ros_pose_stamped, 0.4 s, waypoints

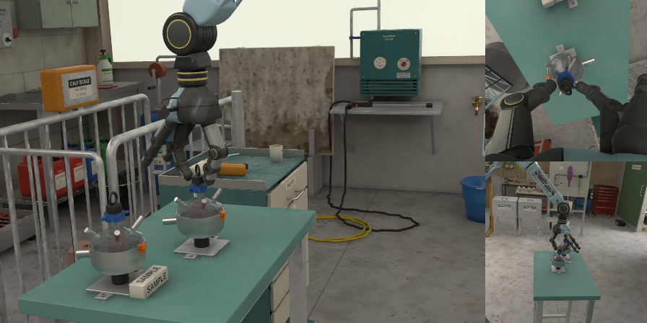R 698 -265 1006, 0 -1 -100, 73 -69 1, 36, tips 0 -31 176, 30 124 157, 0 28 178, -30 123 158. Camera 648 967 1302, -3 -97 -22, -100 4 -4
pose: {position: {x: 0.6976, y: -0.2653, z: 1.0056}, orientation: {x: 0.919, y: 0.395, z: 0.000, w: 0.004}}
gripper: {position: 0.0359}
thumb: {thumb_x: 0.0000, thumb_y: -0.0307, thumb_z: 0.1761}
index: {index_x: 0.0303, index_y: 0.1243, index_z: 0.1572}
middle: {middle_x: 0.0000, middle_y: 0.0285, middle_z: 0.1784}
ring: {ring_x: -0.0303, ring_y: 0.1233, ring_z: 0.1583}

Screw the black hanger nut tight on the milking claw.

pose: {position: {x: 0.6977, y: -0.2633, z: 1.0036}, orientation: {x: 0.674, y: 0.739, z: -0.001, w: 0.003}}
gripper: {position: 0.0357}
thumb: {thumb_x: 0.0000, thumb_y: -0.0306, thumb_z: 0.1762}
index: {index_x: 0.0303, index_y: 0.1242, index_z: 0.1574}
middle: {middle_x: 0.0000, middle_y: 0.0283, middle_z: 0.1784}
ring: {ring_x: -0.0303, ring_y: 0.1259, ring_z: 0.1558}
